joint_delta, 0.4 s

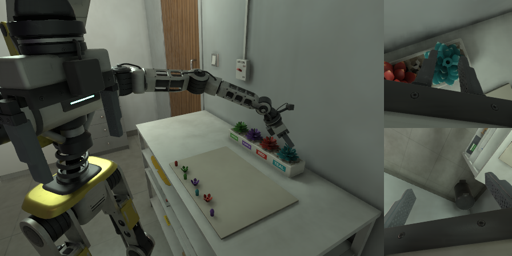R joints 145 48 -114 110 -51 97 -124, 348 -203 450, 0 0 -100, 0 100 0, 110. L joints 83 46 -113 40 -81 33 15, 651 514 136, 57 17 -81, 29 -96 0, 33. Torso joints 468. Base. Camera 583 -373 583, -37 83 -41, 92 38 -5

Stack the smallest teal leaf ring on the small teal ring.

L476487510475513489483495 B500500500
